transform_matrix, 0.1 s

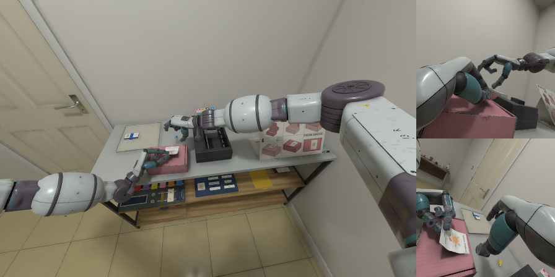R 711 185 176, 18 44 -88, 34 81 47, 53, tips 21 7 153, 21 108 155, 9 54 93. L 608 222 124, 48 -84 -25, -72 -21 -67, 0, tips 23 -50 153, 25 -66 154, 9 -56 79. Base. Head 0 45. Camera 148 -1 699, 71 0 -70, 0 -100 0
right matrix: -0.922 0.344 0.177 0.711 0.387 0.813 0.435 0.185 0.006 0.470 -0.883 0.176; gripper: 0.053; thumb: 0.021 0.007 0.153; index: 0.021 0.108 0.155; middle: 0.009 0.054 0.093
left matrix: -0.508 -0.715 0.480 0.608 -0.497 -0.212 -0.841 0.222 0.703 -0.666 -0.248 0.124; gripper: 0.000; thumb: 0.023 -0.050 0.153; index: 0.025 -0.066 0.154; middle: 0.009 -0.056 0.079
base: 0.000 0.000 0.000
head: -0.002 0.781

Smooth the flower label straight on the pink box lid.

right matrix: -0.922 0.344 0.177 0.704 0.387 0.813 0.435 0.215 0.005 0.469 -0.883 0.163; index: 0.022 0.108 0.155
left matrix: -0.508 -0.715 0.480 0.608 -0.497 -0.212 -0.841 0.222 0.704 -0.666 -0.248 0.124; thumb: 0.023 -0.059 0.150; index: 0.026 -0.055 0.150
